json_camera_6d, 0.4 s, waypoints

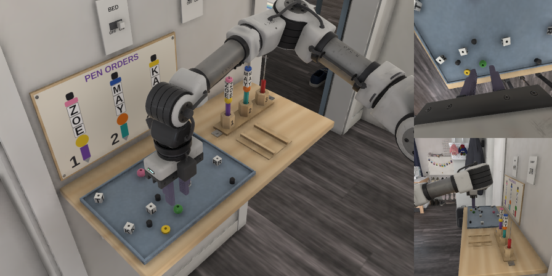R -61 115 801, 0 76 65, 70 -47 55, 29. Camera 670, -1 -76 -65
{"arm": {"position": [-0.061, 0.115, 0.801], "rotation": [-0.718, -0.447, 0.533, 0.696, -0.466, 0.546], "gripper": 0.029}}

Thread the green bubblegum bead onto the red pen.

{"arm": {"position": [-0.062, 0.148, 0.829], "rotation": [-0.718, -0.447, 0.533, 0.696, -0.467, 0.546], "gripper": 0.029}}
